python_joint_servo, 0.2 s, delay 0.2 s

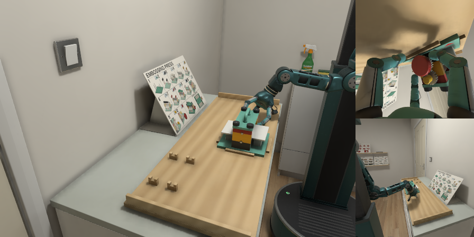R joints 79 6 93 0 -68 -80, 258 -436 53, 71 -36 -61, 70 36 61, 61, tips 0 -31 152, 37 21 153, -37 21 152. Torso joints 732. Base. Camera 1312 -329 528, -83 -36 -42, -39 92 -1
arm.servo_j([1.378, 0.105, 1.621, -0.008, -1.191, -1.399])
arm.gripper.move(0.061)
arm.move_thumb(0.000, -0.031, 0.152)
arm.move_index(0.037, 0.021, 0.153)
arm.move_middle(-0.037, 0.021, 0.152)
torso.move(0.732)
base.move(0.000, 0.000, 0.000)

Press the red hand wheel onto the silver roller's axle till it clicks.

arm.servo_j([1.405, 0.099, 1.641, 0.007, -1.205, -1.428])
arm.gripper.move(0.074)
arm.move_thumb(0.000, -0.048, 0.152)
arm.move_index(0.042, 0.024, 0.153)
arm.move_middle(-0.042, 0.024, 0.152)
